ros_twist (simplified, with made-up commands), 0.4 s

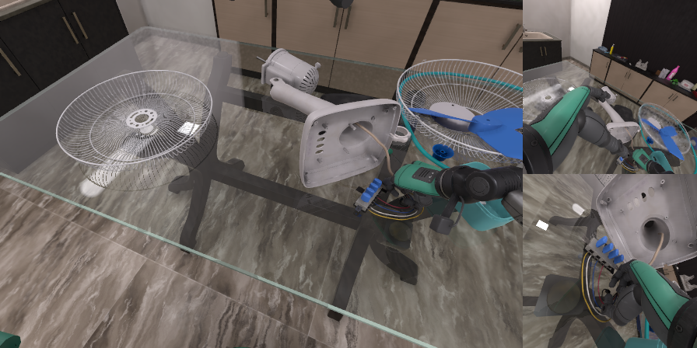R 545 -226 0, 20 -14 -97, 60 80 0, 5, tips 17 32 107, 18 61 108, 6 44 74, -10 40 66, -22 39 60. L 415 42 473, 48 -65 -59, -82 -57 -4, 96, tips 15 12 123, 24 -105 124, 6 -106 125, -10 -40 66, -21 -39 60. Camera 128 16 542, 62 14 -77, 20 -98 -2

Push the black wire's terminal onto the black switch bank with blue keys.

right_twist: {linear: {x: 0.000, y: 0.000, z: 0.000}, angular: {x: 0.00, y: 0.00, z: 0.00}}
right_gripper: {position: 0.000}
right_thumb: {thumb_x: 0.000, thumb_y: 0.012, thumb_z: 0.000}
right_index: {index_x: 0.000, index_y: -0.013, index_z: 0.000}
right_middle: {middle_x: 0.000, middle_y: 0.000, middle_z: 0.000}
right_ring: {ring_x: 0.000, ring_y: 0.000, ring_z: 0.000}
right_little: {little_x: 0.000, little_y: 0.000, little_z: 0.000}
left_twist: {linear: {x: 0.000, y: 0.000, z: 0.000}, angular: {x: 0.00, y: 0.00, z: 0.00}}
left_gripper: {position: 0.096}
left_thumb: {thumb_x: 0.000, thumb_y: 0.000, thumb_z: 0.000}
left_index: {index_x: 0.000, index_y: 0.000, index_z: 0.000}
left_middle: {middle_x: 0.000, middle_y: 0.000, middle_z: 0.000}
left_ring: {ring_x: 0.000, ring_y: 0.000, ring_z: 0.000}
left_little: {little_x: 0.000, little_y: 0.000, little_z: 0.000}
